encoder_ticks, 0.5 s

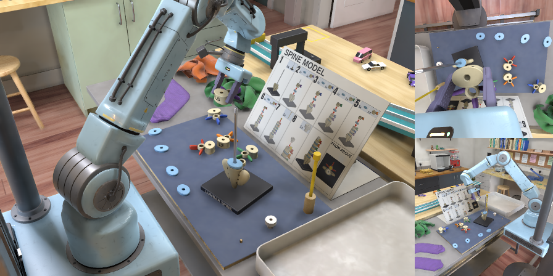R joints -15 40 18 87 -30 99 -8, 477 236 289, -51 -6 -86, -14 99 1, 50. Torso joints 572. Base. Camera -49 -666 871, 39 72 -58, 87 -49 -2
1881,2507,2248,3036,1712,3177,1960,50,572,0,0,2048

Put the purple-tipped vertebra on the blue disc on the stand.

1954,2454,2238,3047,1611,3267,1790,41,572,0,0,2048
